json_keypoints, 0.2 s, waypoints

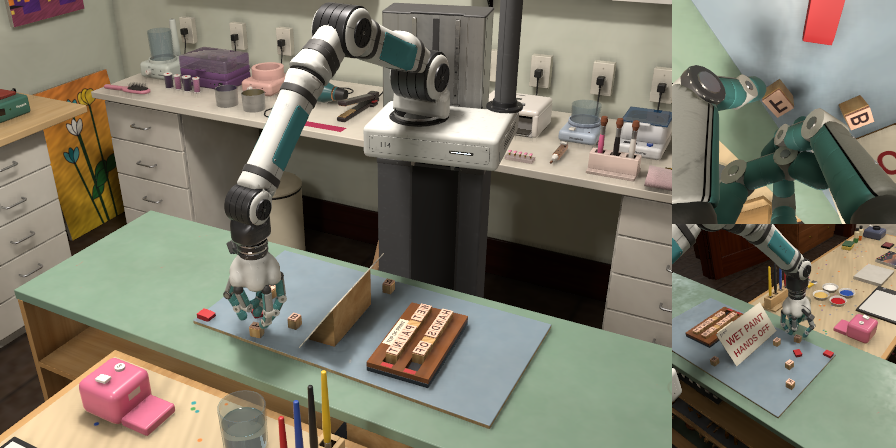R 670 -150 54, -1 0 -100, 1 100 0, 31, tips 0 -37 147, -14 4 118, 10 13 147, -10 13 147, 20 7 91. Base. Camera 1795 496 927, -82 -34 -46, -37 93 -4
{"arm": {"points": [670.5, -150.2, 174.3, 669.5, -175.7, 54.4, 670.2, -125.1, 54.3], "thumb": [0.0, -36.9, 146.8], "index": [-13.9, 4.2, 118.4], "middle": [9.6, 13.2, 146.9], "ring": [-10.1, 13.3, 147.3], "little": [19.9, 7.0, 91.4]}, "base": [0.0, 0.0, 0.000]}

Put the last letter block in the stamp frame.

{"arm": {"points": [669.6, -148.9, 173.5, 668.6, -175.1, 53.6, 669.5, -123.5, 53.4], "thumb": [0.0, -37.1, 146.3], "index": [-16.7, 5.3, 114.8], "middle": [9.6, 13.4, 146.9], "ring": [-10.5, 13.8, 147.2], "little": [19.6, 6.6, 93.0]}, "base": [-0.1, 0.2, 0.000]}
